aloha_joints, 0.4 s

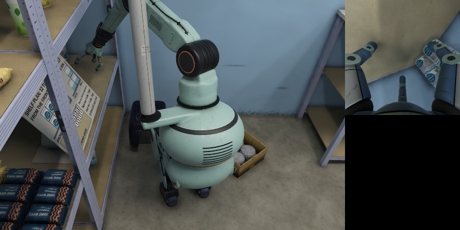R joints -26 54 71 40 15 -65, 628 394 542, 35 45 -82, 50 65 57, 118, tips 0 -67 147, 58 33 147, -58 34 147. Torso joints 22. Base. Camera -855 369 1393, 71 -24 -66, -30 -95 2
[-0.459, 0.943, 1.231, 0.702, 0.264, -1.134, 0.83, 0.000, -0.067, 0.147, 0.058, 0.033, 0.147, -0.058, 0.034, 0.147, 0.022, 0.000, 0.000, 0.000]

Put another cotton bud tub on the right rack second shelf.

[-0.328, 0.825, 1.437, 0.536, 0.390, -1.014, 0.84, 0.000, -0.068, 0.147, 0.059, 0.034, 0.147, -0.059, 0.034, 0.147, 0.022, 0.000, 0.000, 0.000]
